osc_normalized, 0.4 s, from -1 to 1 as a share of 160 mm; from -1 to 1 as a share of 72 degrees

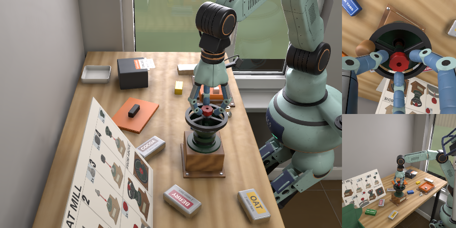R 428 270 202, -1 0 -100, 19 98 0, 38, tips 0 -27 147, 24 14 147, -23 13 147. Base. Camera 725 1061 792, -19 -78 -59, -98 22 3

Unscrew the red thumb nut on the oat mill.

[0.000, 0.001, -0.017, -0.002, -0.002, -0.663, 0.54, 0.000, 0.032, 0.000, -0.028, -0.017, 0.000, 0.032, -0.020, 0.000, 0.000, 0.000, 0.000]
